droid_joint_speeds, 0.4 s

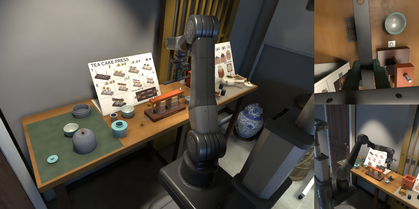R joints 24 38 68 0 74 -115, 549 -285 956, 0 0 -100, -100 -2 0, 22. Torso joints 378. Base. Camera -210 476 1472, 64 -52 -56, -59 -81 7

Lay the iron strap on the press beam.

[-0.10, -0.54, 0.64, 0.00, -0.10, 0.10, 1.00, 0.000, 0.000, 0.000, 0.000]
